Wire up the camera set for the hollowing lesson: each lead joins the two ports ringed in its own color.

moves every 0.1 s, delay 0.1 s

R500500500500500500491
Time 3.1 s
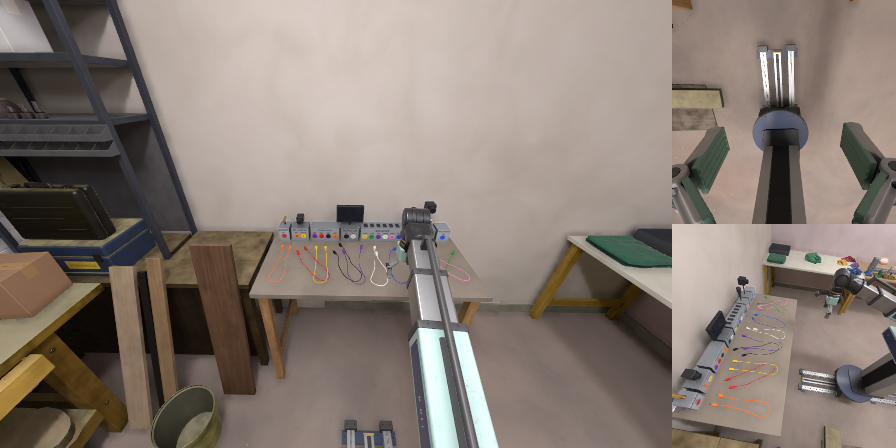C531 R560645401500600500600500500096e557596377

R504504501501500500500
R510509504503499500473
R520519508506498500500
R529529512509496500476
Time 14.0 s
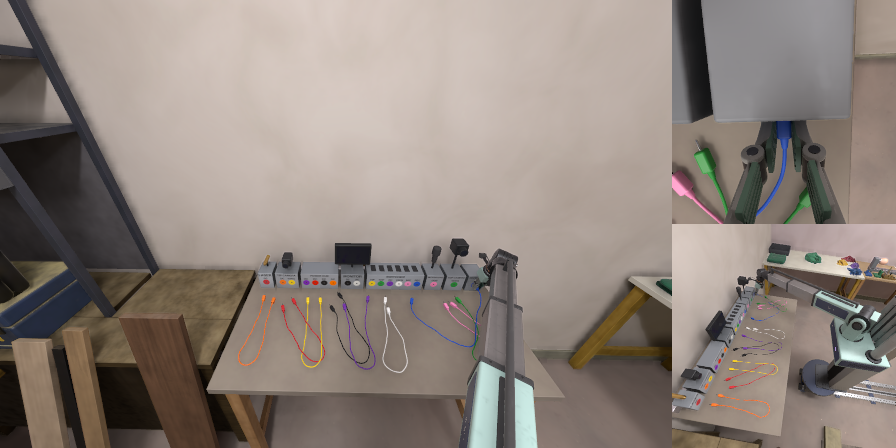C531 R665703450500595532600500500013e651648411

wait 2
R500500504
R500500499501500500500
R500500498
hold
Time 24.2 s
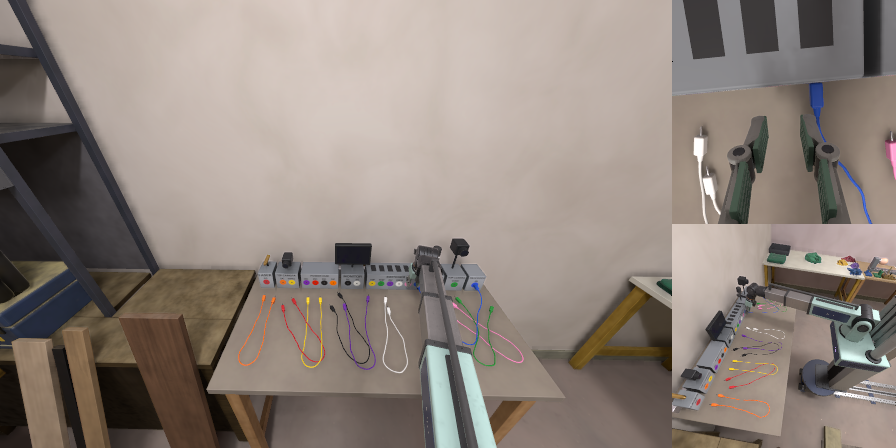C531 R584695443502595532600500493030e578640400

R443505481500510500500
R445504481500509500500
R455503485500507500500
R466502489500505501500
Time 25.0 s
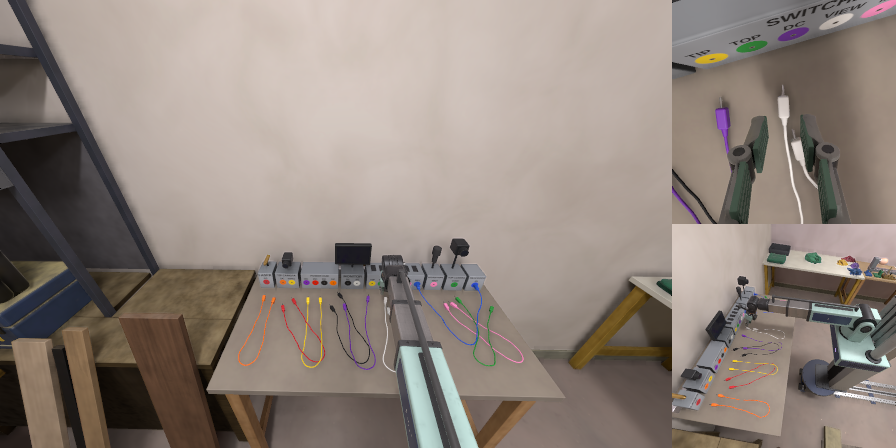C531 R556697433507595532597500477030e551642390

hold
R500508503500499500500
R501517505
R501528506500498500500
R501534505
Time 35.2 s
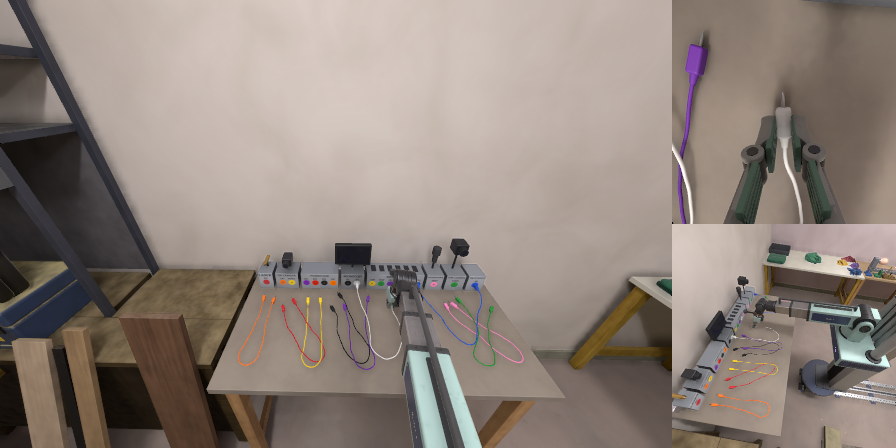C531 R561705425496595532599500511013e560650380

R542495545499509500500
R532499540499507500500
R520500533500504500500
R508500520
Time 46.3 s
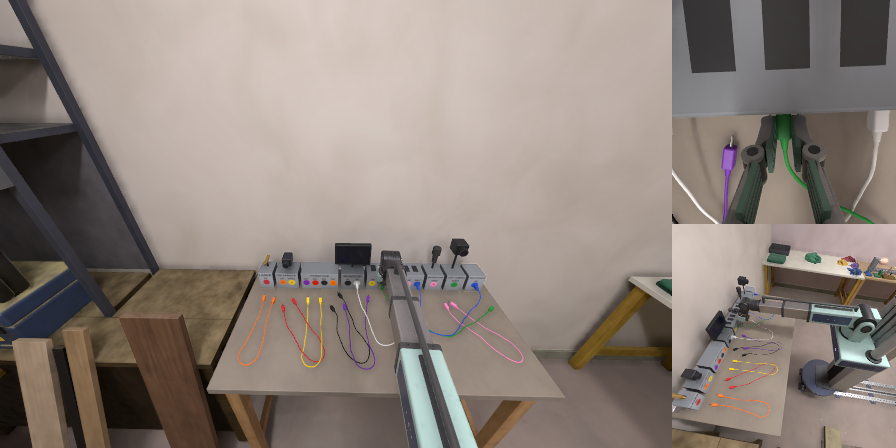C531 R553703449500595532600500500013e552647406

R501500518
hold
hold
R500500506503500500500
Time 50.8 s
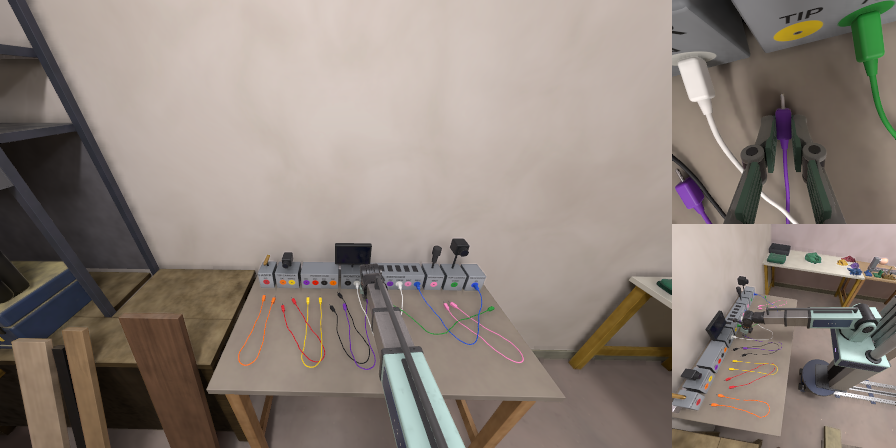C531 R536711436506595531598500481013e534654394

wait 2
R500491500
R501481500
R504466500
R510459500501498500500
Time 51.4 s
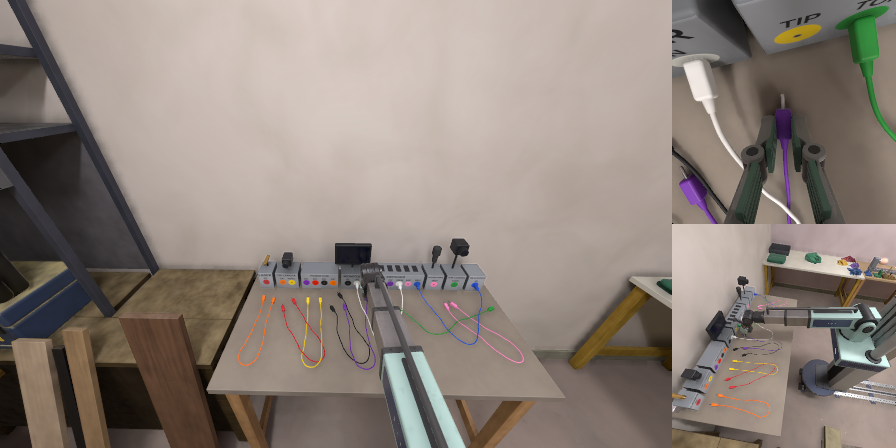C531 R536709436506595531598500481013e534652394

R526465501501495500500
R543479502500491500500
R555493503500489500500
R558500505500488500500
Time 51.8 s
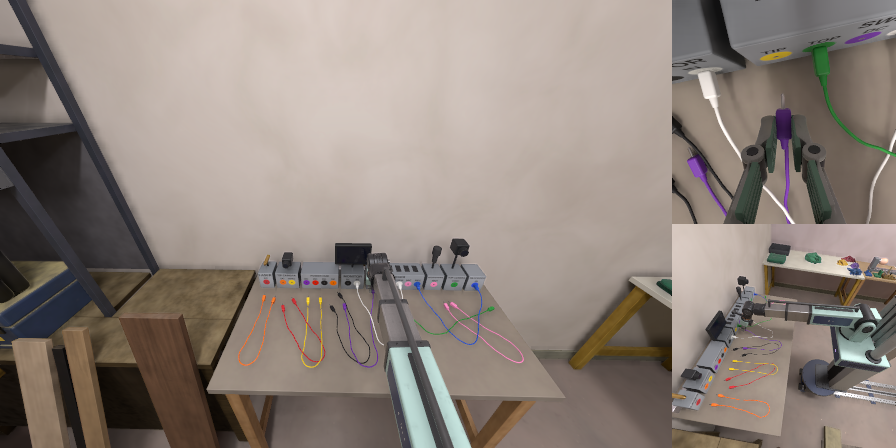C531 R544697437505595532599500486013e542642394

R550507507501490500500
R539515510500493499500
R523518514500496499500
R510517515
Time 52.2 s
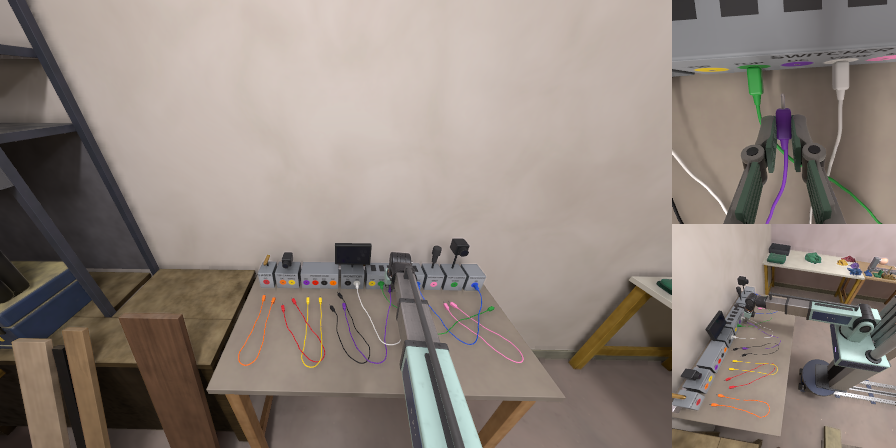C531 R561699439500594533600500498013e559643396

R502510511
hold
hold
R500500500
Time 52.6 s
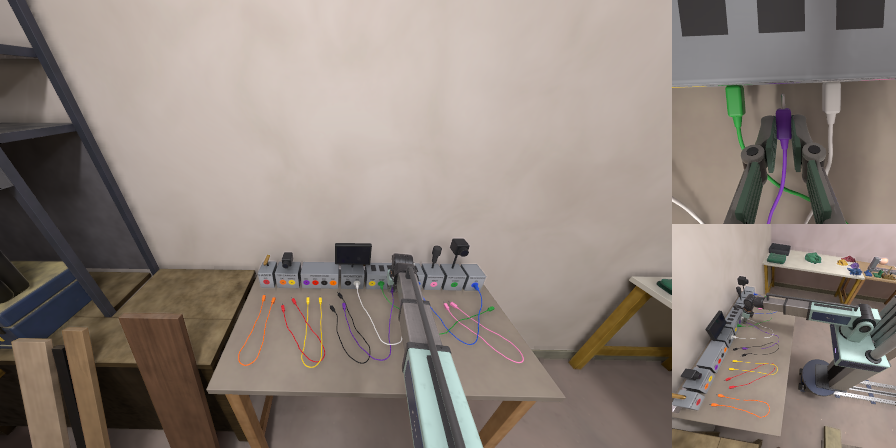C531 R564703443500595533600500500013e561647400

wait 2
R500500503499500500500
R500500506
R500500509
R500500510
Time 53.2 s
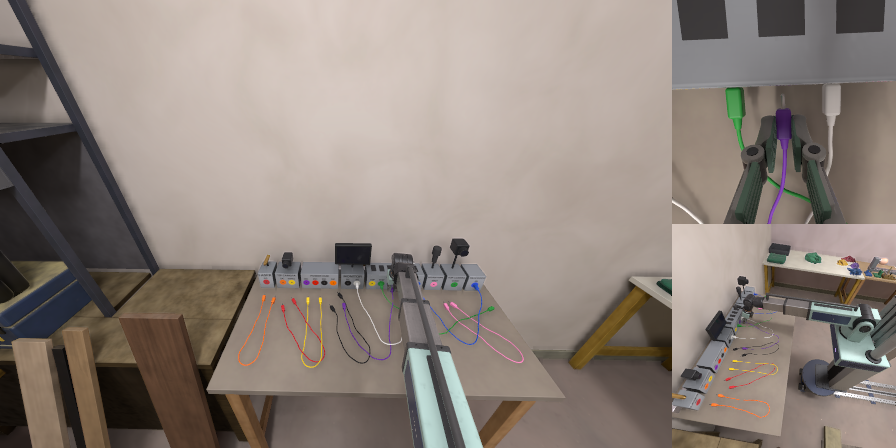C531 R564703444500595532600500500013e561647401

R500500510
R500500511
R500500513501500500500
R500500515
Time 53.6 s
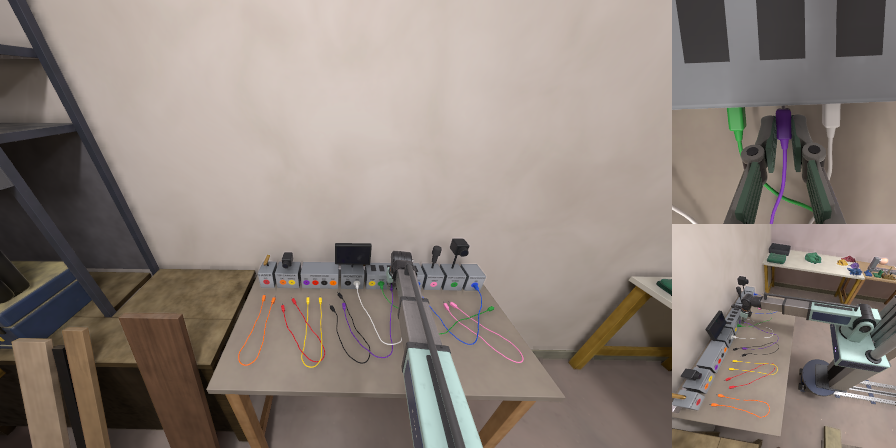C531 R564703447500595531600500500013e561647405

R500500516503500500500
R500500519
hold
R500500515
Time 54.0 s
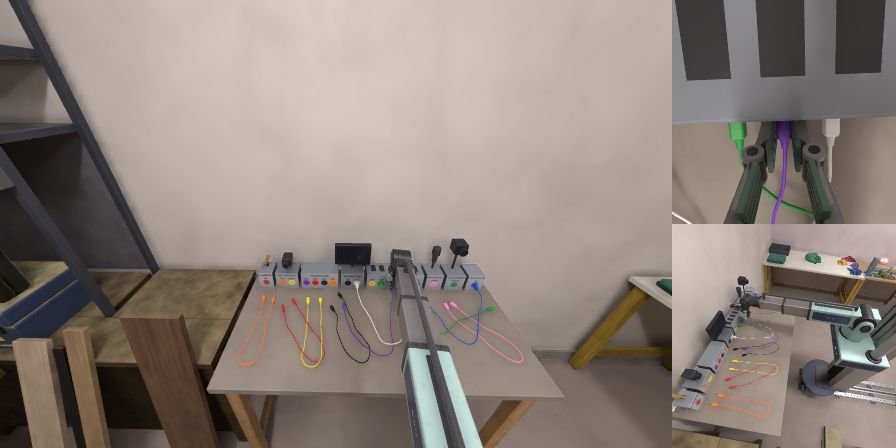C531 R564703450500595531600500500013e561647408

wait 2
R500500506502500501500
R500500499501500501500
R500500498
hold
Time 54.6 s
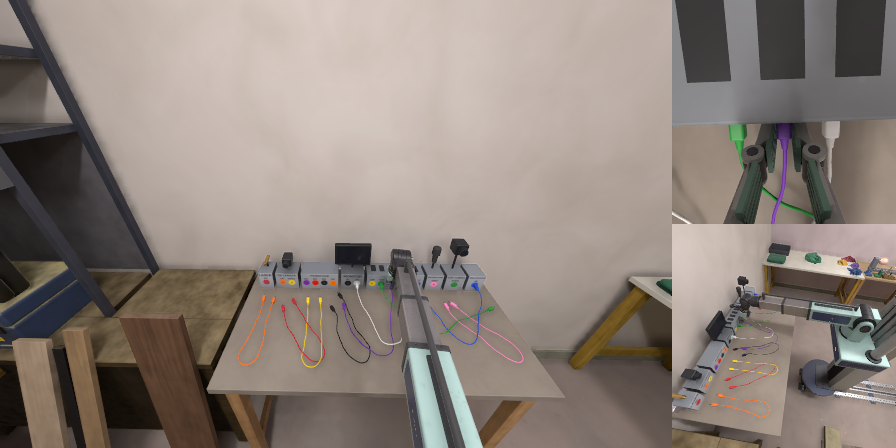C531 R564703449500595531600500500013e562647407

R499500498
hold
hold
R499500499500500500517
R500500500
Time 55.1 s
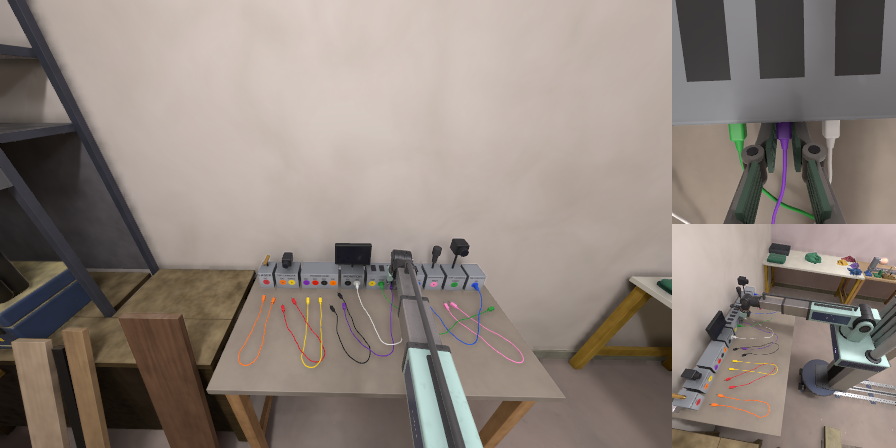C531 R564703449500595532600500500013e562647406

hold
hold
hold
hold
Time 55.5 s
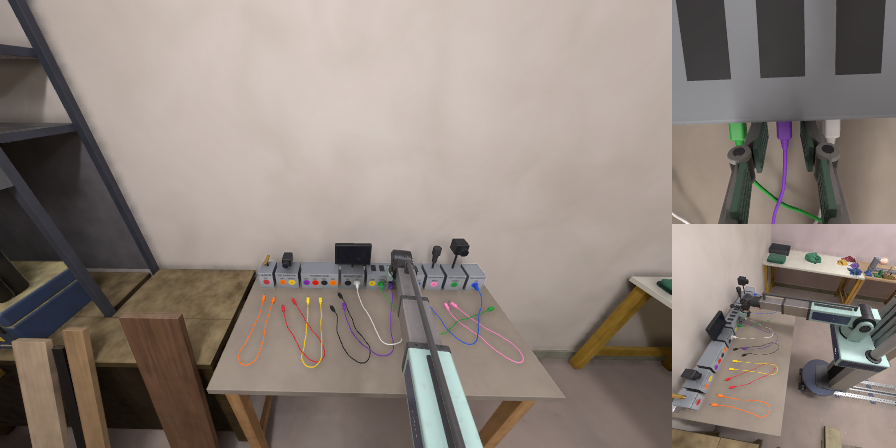C531 R564703449500595532600500500030e562647406

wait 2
R499491498
R501483496
R511476490500499500500
R524476485
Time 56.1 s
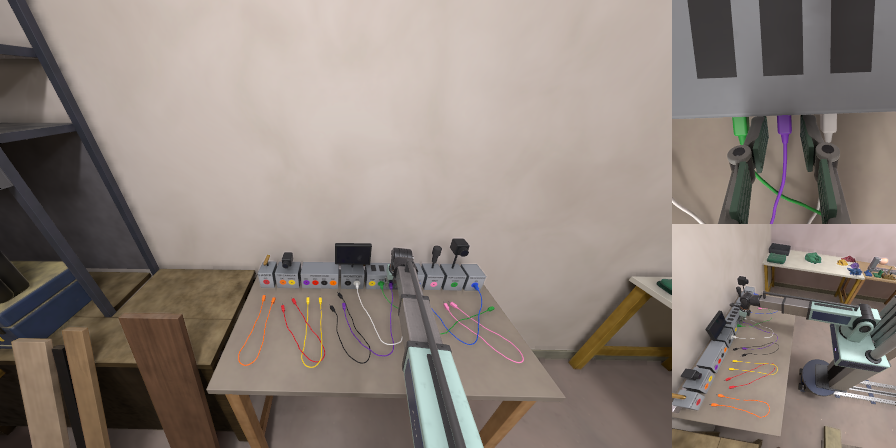C531 R564700448500595532600500500030e562645406

R540484481500498500500
R550493479500498500500
R555501478500497500500
R556503478
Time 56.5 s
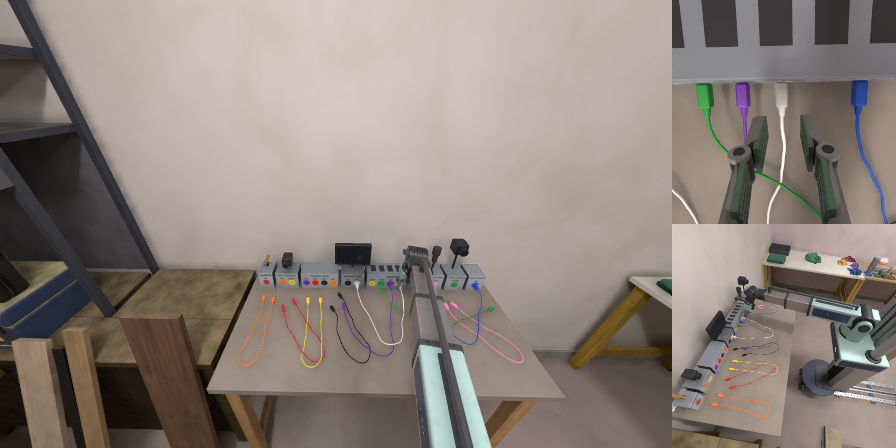C531 R578694442499595532600500502030e572640400

R556503478500498499500
R556503478500498499500
R556503478500497500500
R557503478
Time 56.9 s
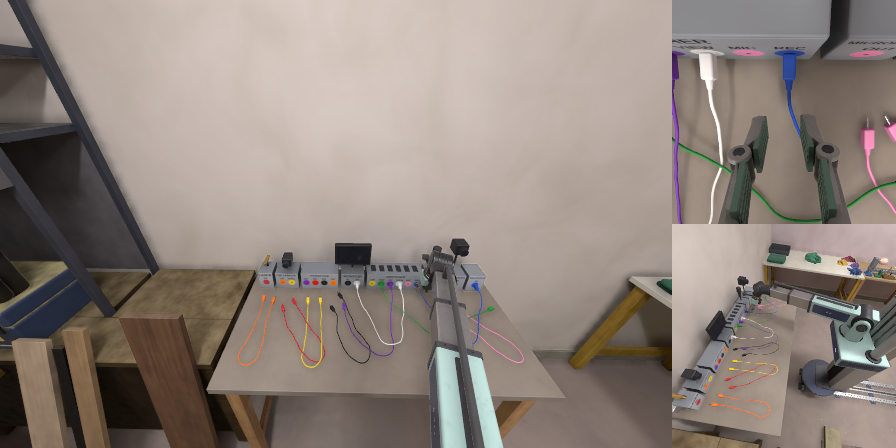C531 R598696435498595532600500505030e589640394

R556503478500498500500
R553503479500498499500
R543502483
R532501487500499500500
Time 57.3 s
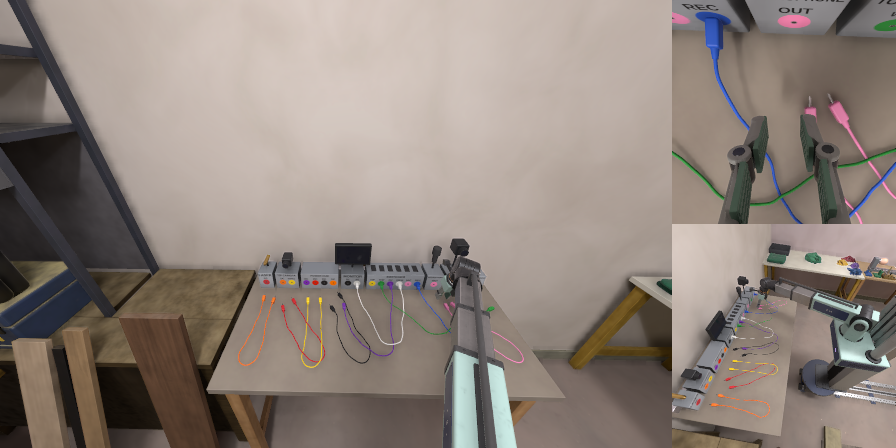C531 R619697427497595532600500508030e610642386

R518501493500499500500
hold
hold
R500500500
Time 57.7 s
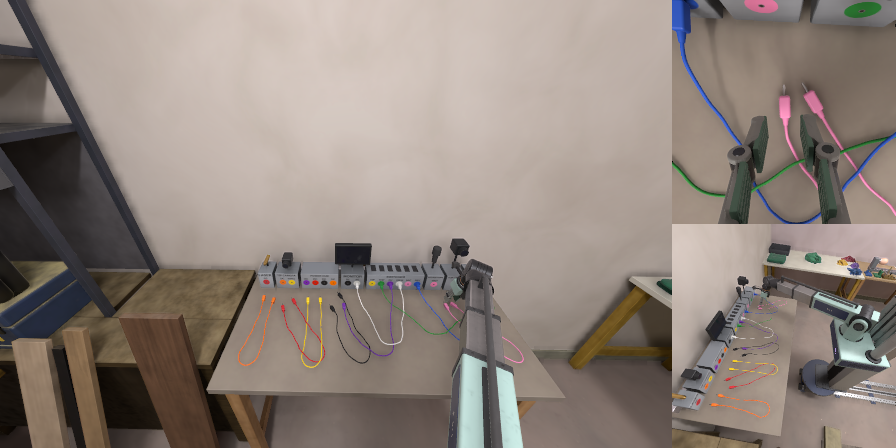C531 R623697425497595532600500509030e614642385

hold
R500501501500500500496
R499507504500499500500
R498516507500498500500
R499527507
R499533504
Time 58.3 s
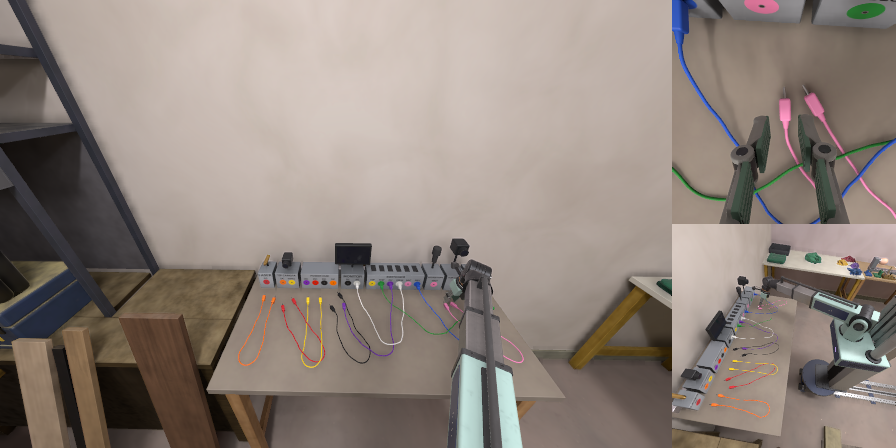C531 R623699426496595532599500510026e614644386

R500532501
R500525500
R500515500
hold
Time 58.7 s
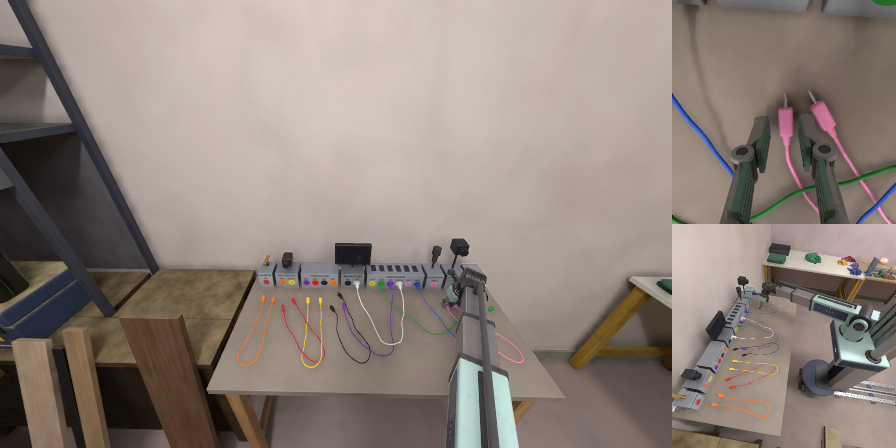C531 R623710427496595532599500511026e614653387

hold
R500500500500500500474
hold
hold
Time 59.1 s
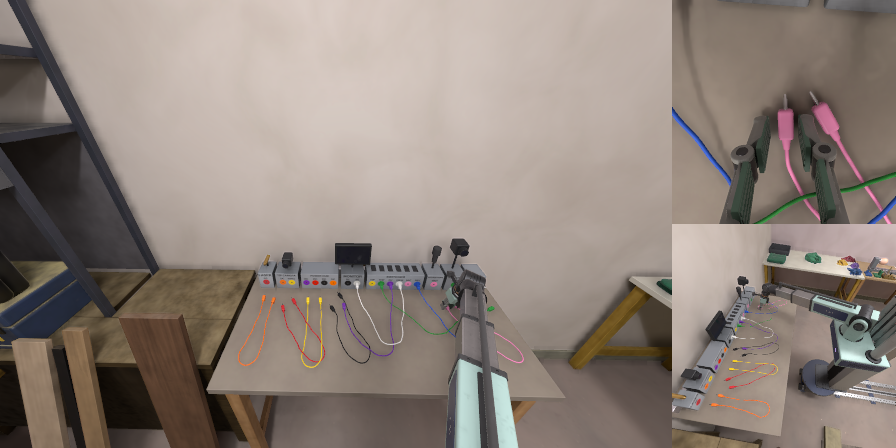C531 R623711427496595532599500511026e614654387

hold
hold
hold
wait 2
R500491500
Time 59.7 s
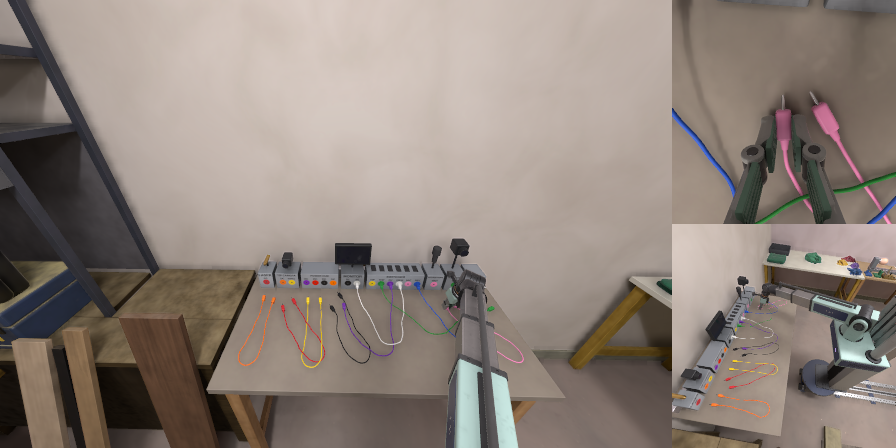C531 R623711427496595532599500511013e614654387

R499481500
R496466501
R490458503500501500500
R474465509500502500500
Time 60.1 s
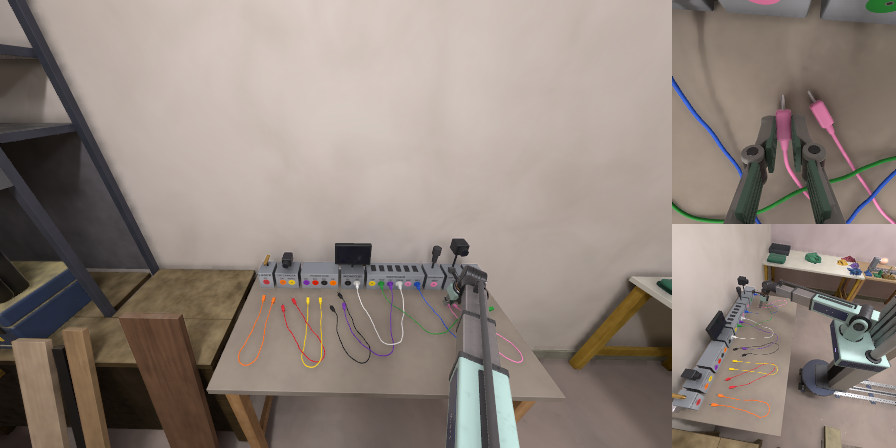C531 R622704427496595532599500511013e614650387

R458479514500504500500
R446493518500504500500
R443498519501505500500
R443500519501505500500
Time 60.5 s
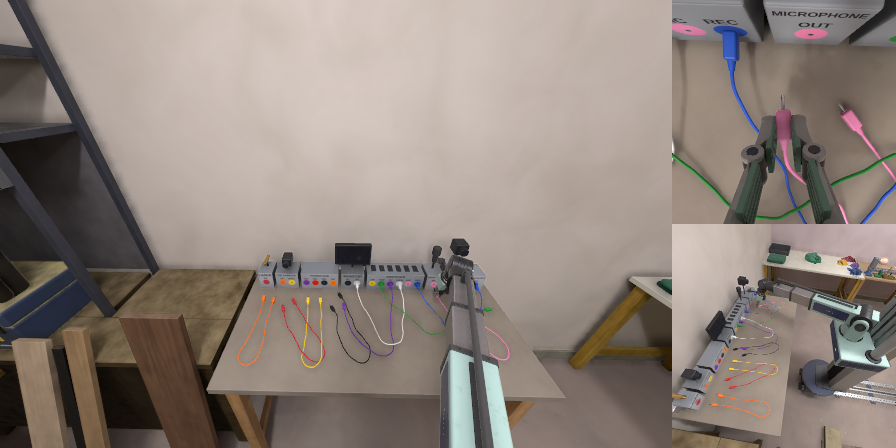C531 R608697432498595532600500507013e603642390

R444501519501505500500
R452508519500504500500
R463515519
R479518519
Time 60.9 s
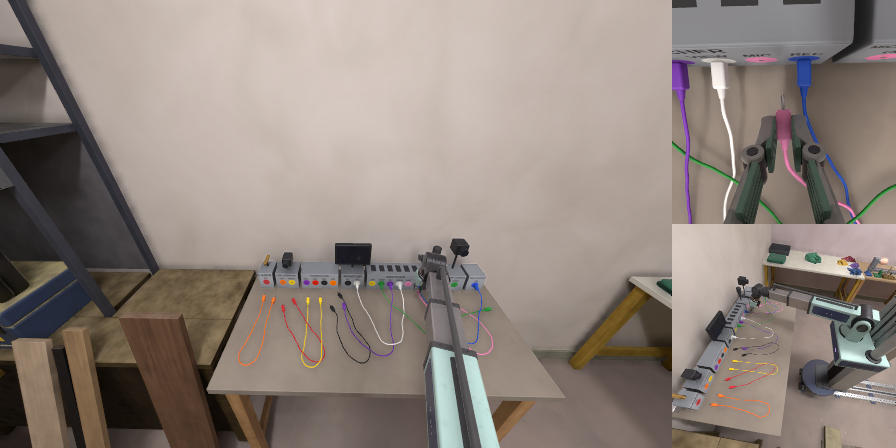C531 R589698438500595533600500501013e585642395

R490516518
R498510512
hold
hold
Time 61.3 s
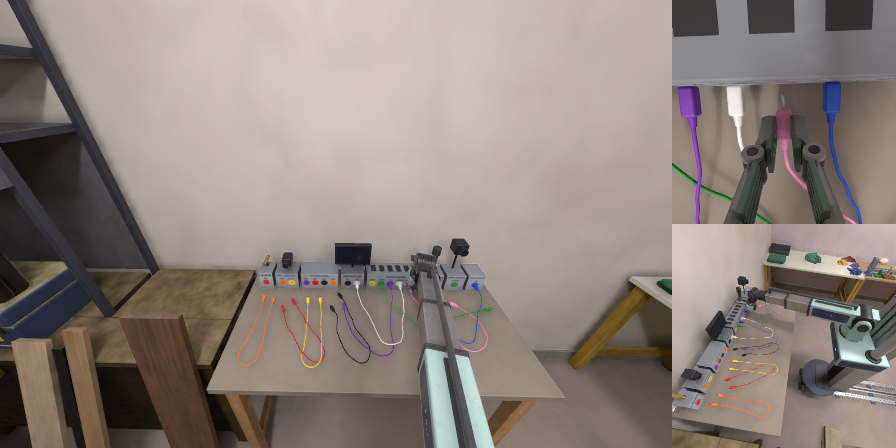C531 R585703444500595533600500501013e580647401

R500500500
R500500500500501500500
hold
hold
R500500503
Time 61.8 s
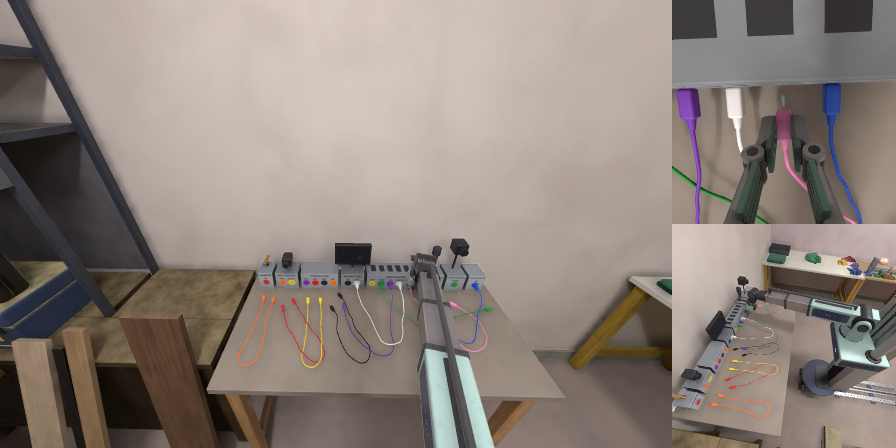C531 R585703444500595533600500500013e580647401

R500500505
R500499508
R501499509
R501499511501500500500
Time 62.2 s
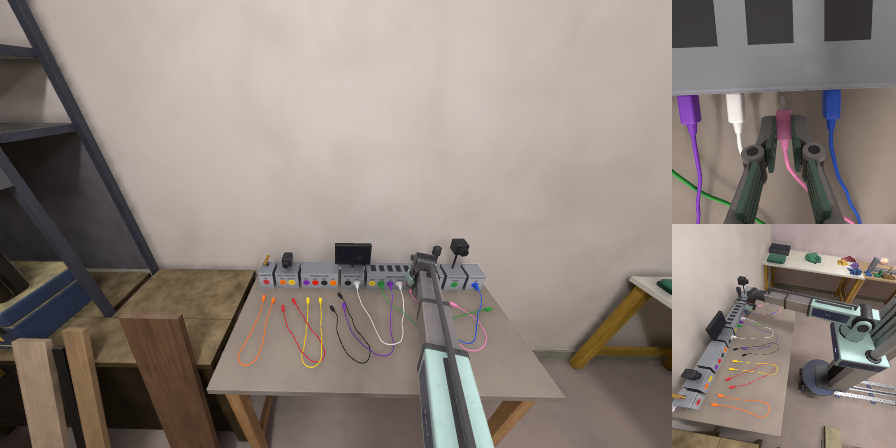C531 R585703445500595533600500500013e580647403

R501500512
R500500513502500500500
R500500515
R500499516503500500500
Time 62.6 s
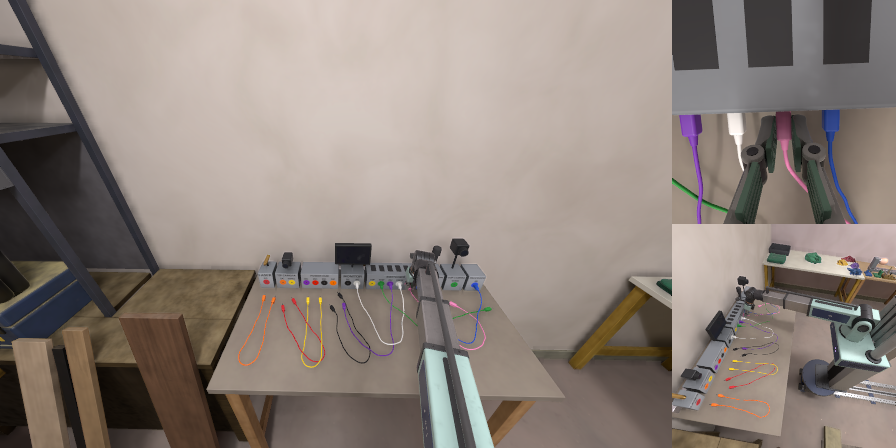C531 R586703448500595532600500500013e580647406

R500499519
hold
hold
R500500506503500500500
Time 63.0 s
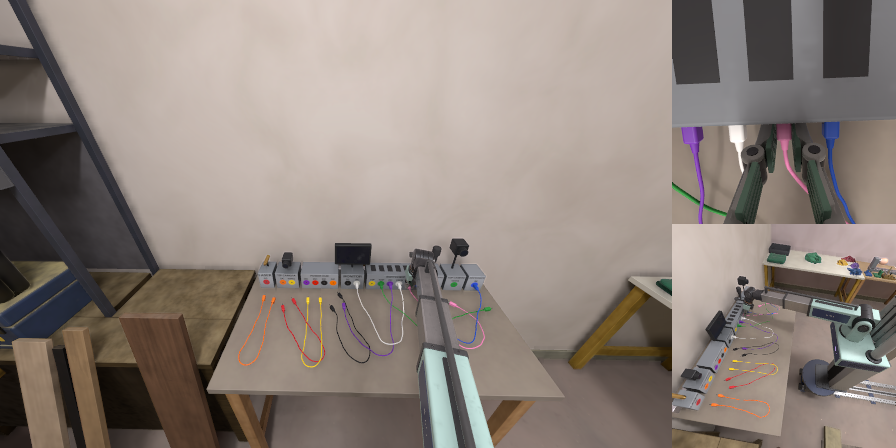C531 R585703450500595532600500500013e580647408

R500500499502500500500
R500500498
R500499498
hold
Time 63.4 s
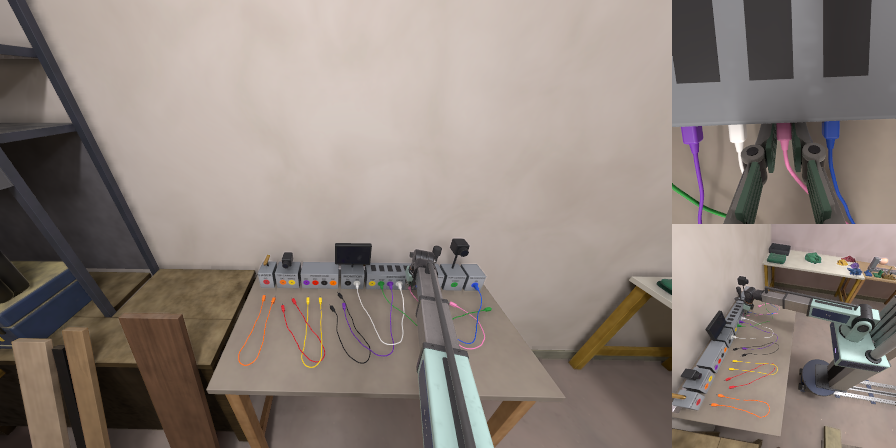C531 R586703449500594533600500500013e580647406

hold
R500499499500499500517
R500499500
hold
R500499500500500500500
R500500500
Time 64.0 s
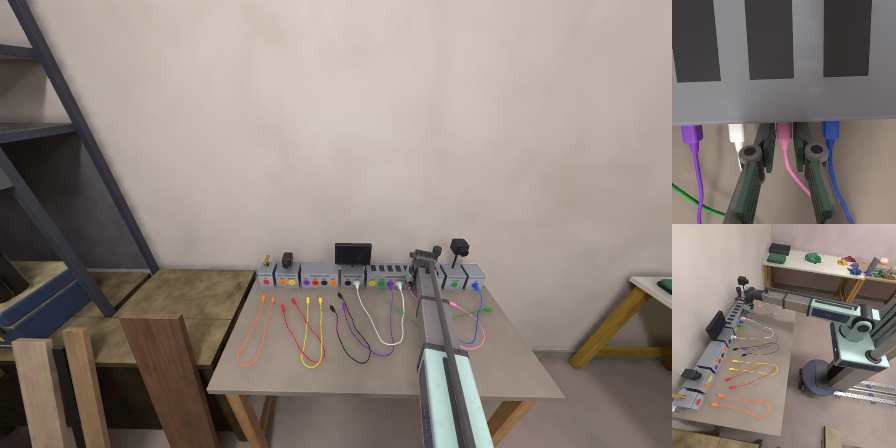C531 R586703449500595533600500500024e580647406

hold
hold
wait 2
R500491498
R502482495500499500500
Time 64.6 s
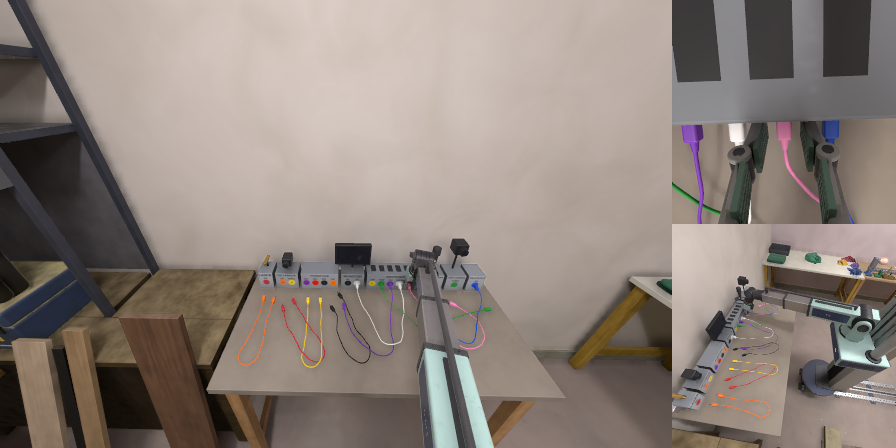C531 R586702449500595533600500500030e580647406

R511475490500494500500
R523477485500489500500
R535486483500483500500
R541494483500480500500
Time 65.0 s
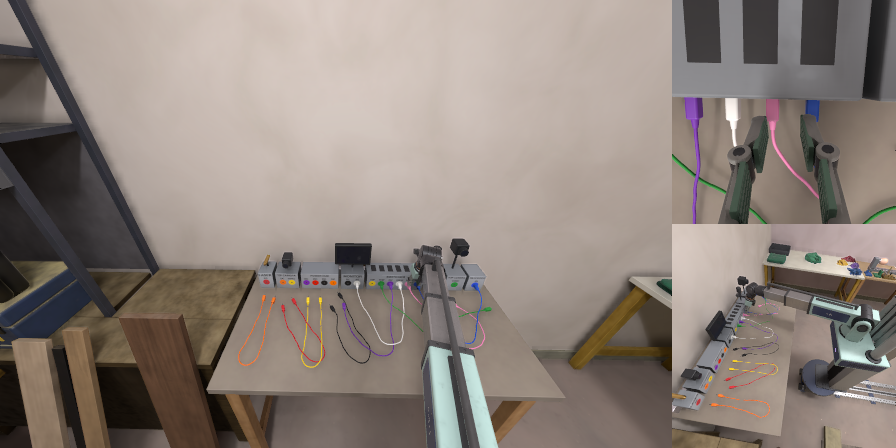C531 R590695446497594533600500508030e584641404

R544501483500478500500
R545503483500478500500
R546503482500478500500
R546503482500478500500
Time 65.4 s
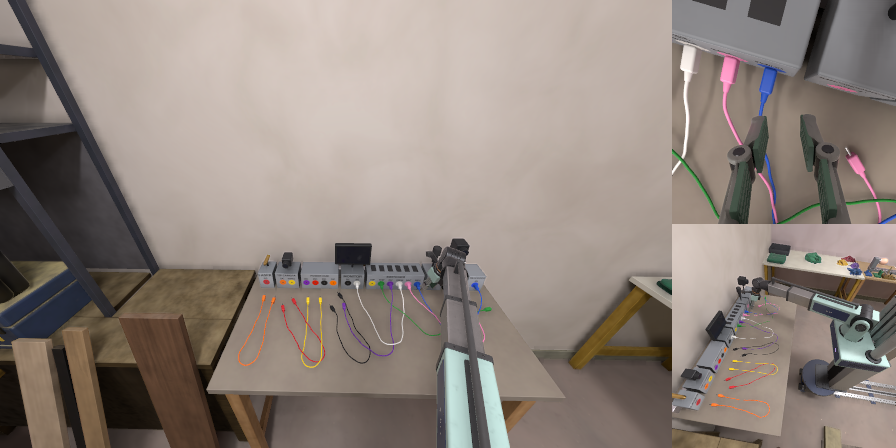C531 R606695440489594531594500534030e601640399

R546503483500478500500
R545503483499478500500
R544503483499478500500
R543503483500479500500
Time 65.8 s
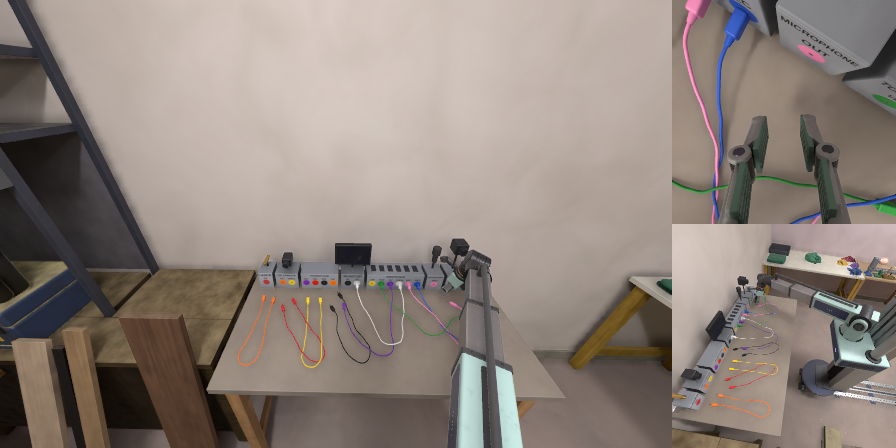C531 R622696434481594527582500557030e619641397

R536502486500482500500
R527501490500487499500
R515501495500492499500
hold
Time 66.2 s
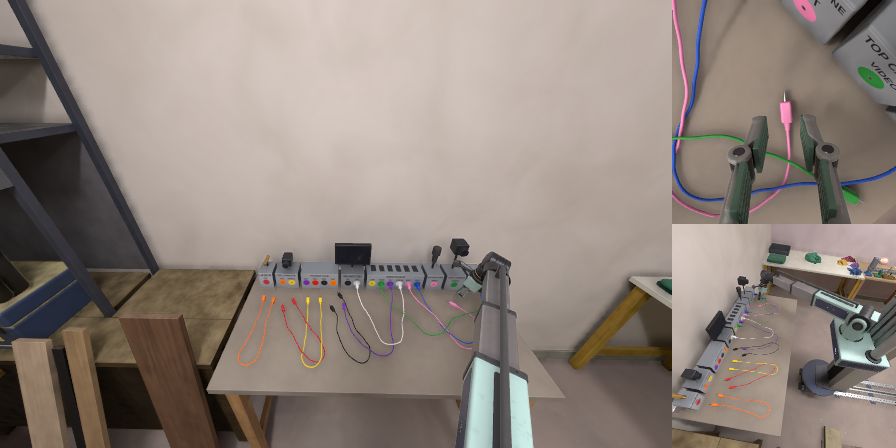C531 R634697430476594522569500573030e634642396

hold
hold
R498508501
R497517502500499500500
R496528503500498500500
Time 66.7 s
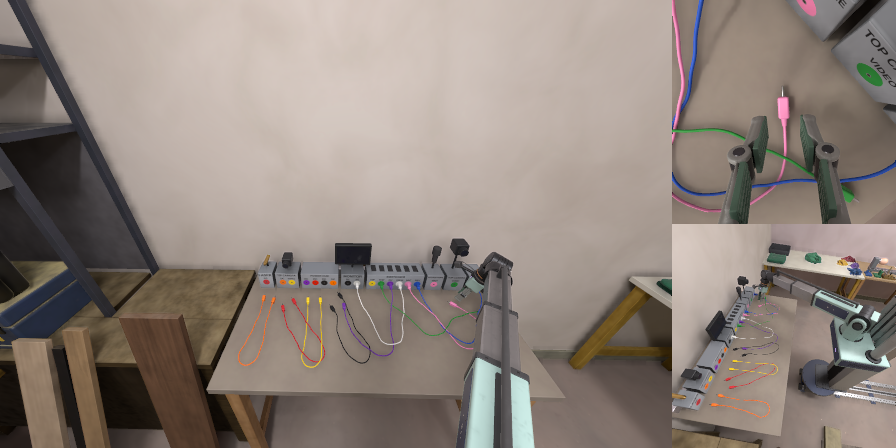C531 R635697430476595522567500574030e635642396

R497533504500498500500
R498532502
R499524501500499500500
R500514500
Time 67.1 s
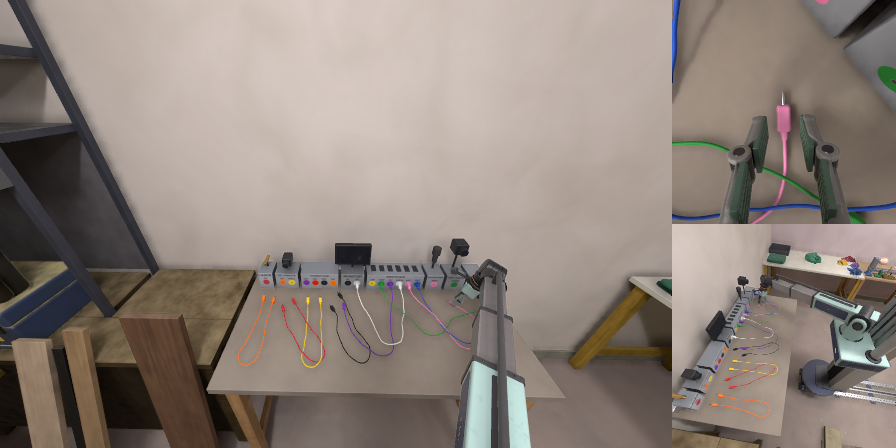C531 R633708431475595522566500575030e635651397

R500506500
hold
R500500500499500500470
hold
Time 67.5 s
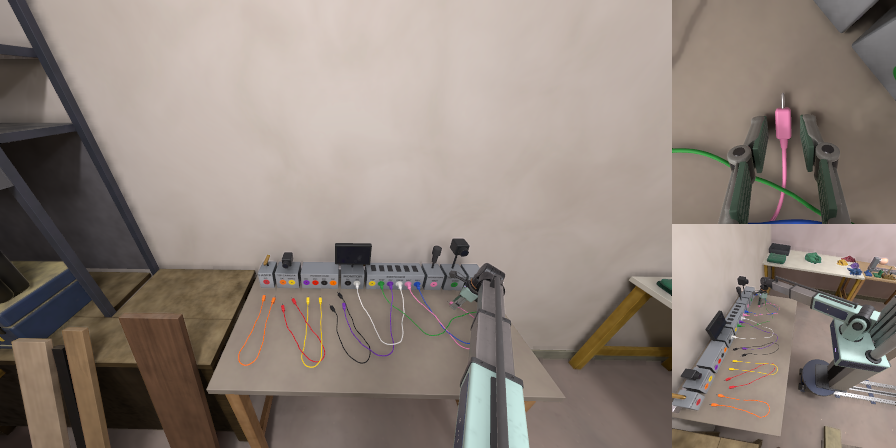C531 R633711431475594522565500576030e635655397

hold
hold
hold
hold
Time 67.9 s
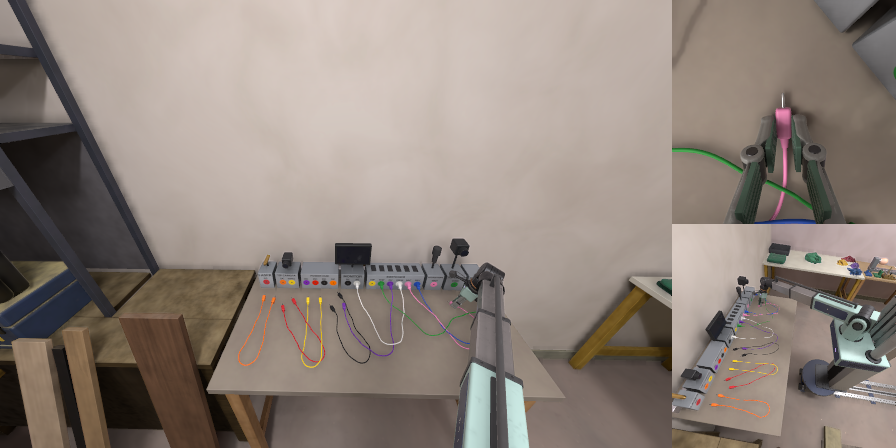C531 R633711431475595521565500576013e635655398

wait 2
R500490500
R498481501501502500500
R494476503501508500500
R489479505500515500500
